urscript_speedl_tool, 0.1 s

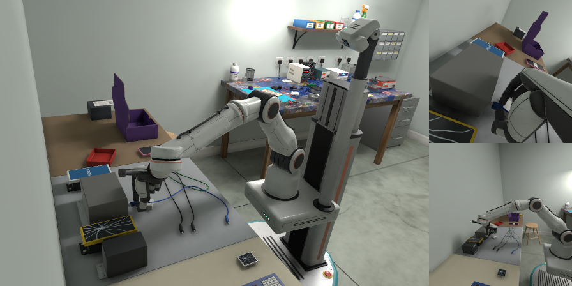R -202 689 896, -14 99 -4, -38 -2 93, 1, tips 25 51 154, 26 83 156, 9 64 89, -14 60 80, -31 60 72. Base. Camera 727, 4 44 90, 100 -8 0

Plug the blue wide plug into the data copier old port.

speedl(in_tool([0.023, -0.007, 0.000, 0.04, -0.01, 0.05]), a=5)
rq_move(255)
set_thumb([0.000, 0.000, 0.000])
set_index([0.000, 0.000, 0.000])
set_middle([0.000, 0.000, 0.000])
set_ring([0.000, 0.000, 0.000])
set_little([0.000, 0.000, 0.000])
set_base([0.000, 0.000, 0.00])
